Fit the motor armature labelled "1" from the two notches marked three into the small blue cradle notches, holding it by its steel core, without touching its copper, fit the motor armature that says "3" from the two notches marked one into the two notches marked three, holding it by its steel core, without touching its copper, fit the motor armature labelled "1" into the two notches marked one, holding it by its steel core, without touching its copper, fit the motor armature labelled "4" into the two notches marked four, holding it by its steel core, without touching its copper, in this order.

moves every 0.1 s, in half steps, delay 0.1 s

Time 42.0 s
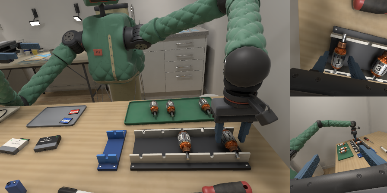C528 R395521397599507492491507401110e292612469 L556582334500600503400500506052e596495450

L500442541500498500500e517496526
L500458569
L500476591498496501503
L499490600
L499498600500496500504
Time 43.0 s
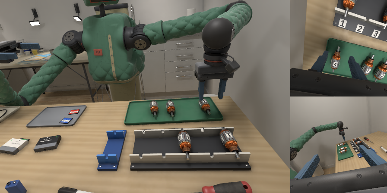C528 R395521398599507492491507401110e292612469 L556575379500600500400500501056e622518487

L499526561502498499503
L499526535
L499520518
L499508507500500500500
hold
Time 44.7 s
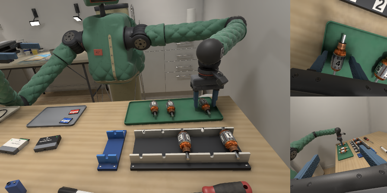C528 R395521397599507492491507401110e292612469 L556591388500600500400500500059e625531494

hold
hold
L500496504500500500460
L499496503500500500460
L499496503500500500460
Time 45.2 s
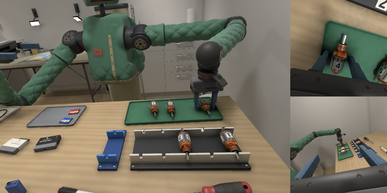C528 R395521397599507492491507401110e292612469 L556593388500600500400500500034e625531494

L499496503500500500466
hold
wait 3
L499486503
L499474503
L496452502
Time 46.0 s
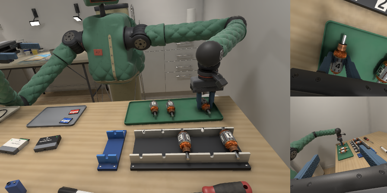C528 R395521397599507492491507401110e292612469 L556591388500600500400500500034e625531494

L492432497
L477428481e482430462
L462436464500502500500e470398443
L445460445e452376420
L433480432498502501500e437380405
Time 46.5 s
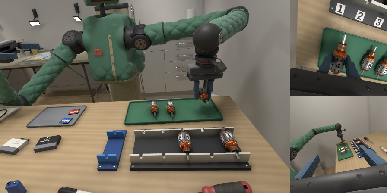C528 R395521397599507492491507401110e292612469 L548576380500600501400500501034e619512483

L429492425498502501500e431402399
L429494425498504501500
L429494425
L429494425498502501500
L427492426498502501500
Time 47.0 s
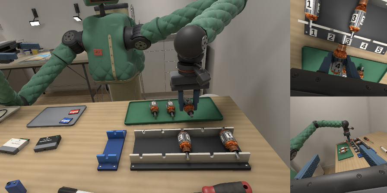C528 R395521397599507492491507401110e292612469 L529576359500600501400500503034e601490459

L427494426498504501500
L429498427
L435506431500502500500e420496414
L450522447
L469536465498502501500
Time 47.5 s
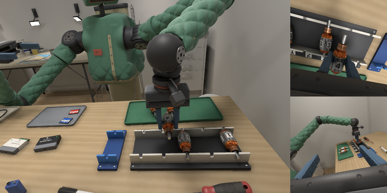C528 R395521397599507492491507401110e292612469 L511579339500600501400500506034e581485438

L485532484
L497520497
L501508502
hold
hold
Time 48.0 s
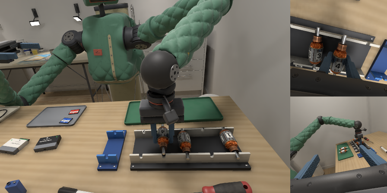C528 R395521397599507491491507401110e292612469 L509585337500600500400500507034e579487435

L499494503
hold
L499498503
L501502502
L501506502
L498508501
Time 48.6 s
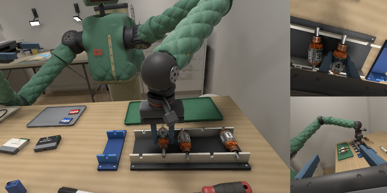C528 R395521397599507492491507401110e292612469 L509586337500600500400500506034e579488435

L498510501
L499508503
L500506504499500498500
L500504504
hold
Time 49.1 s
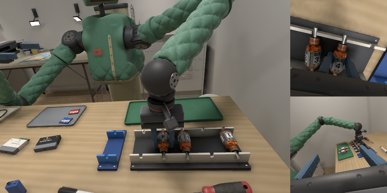C528 R395521397599507492491507401110e292612469 L509590337501600500400500506034e578488434

hold
L499498503500500500512
hold
hold
hold
L498494501
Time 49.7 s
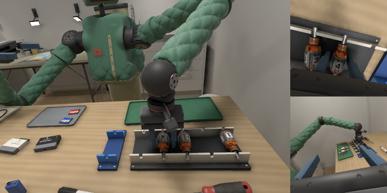C528 R395521397599507492491507401110e292612469 L509590337500600500400500506046e578489434

L499486503
L499476503
L499460503
L500444504500500500512
L501426513
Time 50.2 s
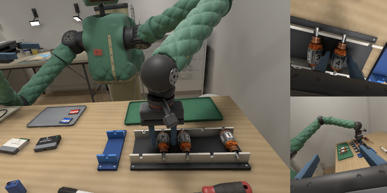C528 R395521397599507492491507401110e292612469 L509584337500600500400500506046e579486436

L502414525500500500540
L502414542
L503422555502500499528e519484531
L502436553e517490526
L502448542500500500506
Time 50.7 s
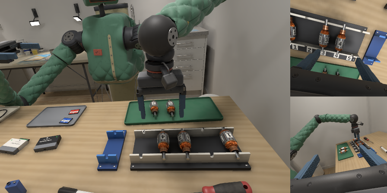C528 R395521398599507492491507401110e292612469 L510564346500600500400500506104e585479446

L501466528
L499478518
L497488510
hold
hold
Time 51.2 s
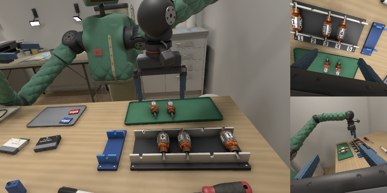C528 R395521397599507492491507401110e292612469 L510557352500600500400500506110e587478450

hold
L499496503
hold
L499496503
hold
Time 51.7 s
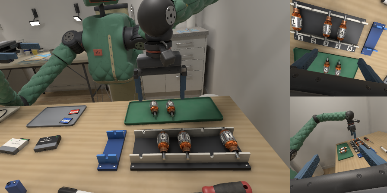C528 R395521397599507492491507401110e292612469 L510557352500600500400500506110e587478450

hold
hold
hold
hold
hold
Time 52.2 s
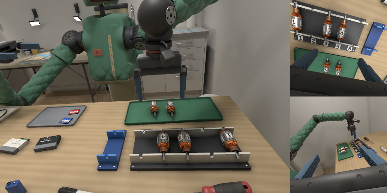C528 R395521397599507492491507401110e292612469 L510557352500600500400500506110e588478450

done
